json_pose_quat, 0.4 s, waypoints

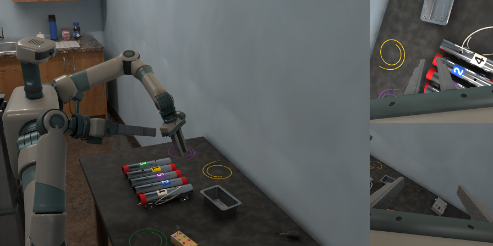R 390 -437 573, 92 26 -29, 35 -86 36, 128. L 647 82 211, 32 -8 -94, -71 -68 -18, 24. Base. Camera 256 -1528 1085, 22 89 -40, 97 -23 2
{"right": {"position": [0.390, -0.437, 0.573], "rotation": [0.034, 0.760, 0.258, 0.596], "gripper": 0.128}, "left": {"position": [0.647, 0.082, 0.211], "rotation": [0.029, -0.901, 0.400, -0.165], "gripper": 0.024}, "base": [0.000, 0.000, 0.000]}

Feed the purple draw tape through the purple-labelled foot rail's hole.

{"right": {"position": [0.395, -0.424, 0.576], "rotation": [0.037, 0.760, 0.260, 0.594]}, "left": {"position": [0.651, 0.093, 0.208], "rotation": [0.026, -0.898, 0.406, -0.165]}, "base": [0.034, 0.074, 0.007]}
